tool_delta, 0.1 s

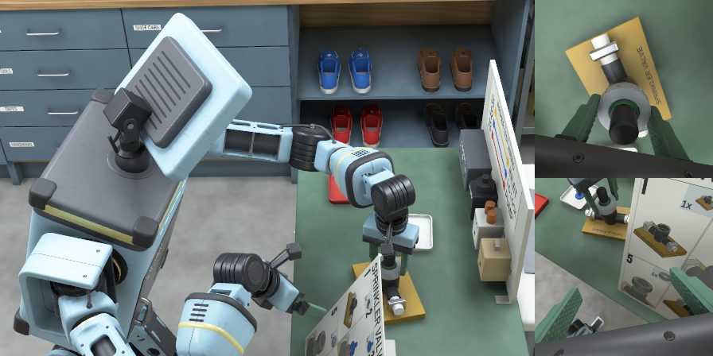R -4 1289 1152, 51 76 40, 61 0 -79, 110. L 193 1406 1335, 0 100 0, -90 0 43, 57. Base. Camera 1501, -3 65 76, 100 5 0

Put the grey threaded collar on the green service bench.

R500500500 L500500501499500453490 B500500500
